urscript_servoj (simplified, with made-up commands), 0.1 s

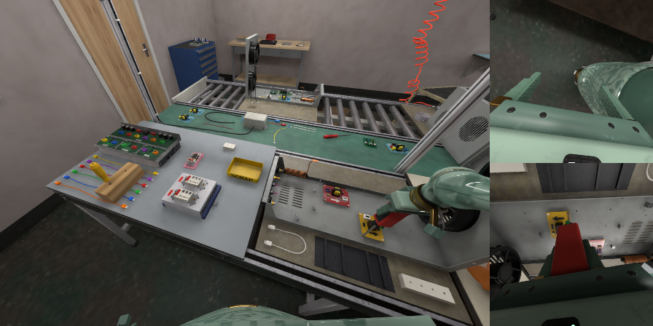R joints 39 91 -61 113 90 -65 55, 362 -480 983, 23 -4 -97, 15 99 0, 42. L joints -16 55 -63 92 -28 -33 -80, 111 326 673, 37 -11 -92, -26 -97 1, 110. Torso joints 432. Base. Head -2 45. Camera 117 -1 1472, 71 -2 -71, -3 -100 0
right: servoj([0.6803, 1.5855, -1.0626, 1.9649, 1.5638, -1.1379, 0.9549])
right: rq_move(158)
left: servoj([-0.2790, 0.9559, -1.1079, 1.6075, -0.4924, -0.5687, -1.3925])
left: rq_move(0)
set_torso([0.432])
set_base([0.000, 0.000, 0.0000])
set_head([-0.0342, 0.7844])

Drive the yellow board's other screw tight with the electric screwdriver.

right: servoj([0.6732, 1.5777, -1.0709, 1.9545, 1.5493, -1.1204, 0.9508])
right: rq_move(252)
left: servoj([-0.2770, 0.9572, -1.1099, 1.6118, -0.4849, -0.5731, -1.3965])
set_base([0.000, 0.000, 0.0001])
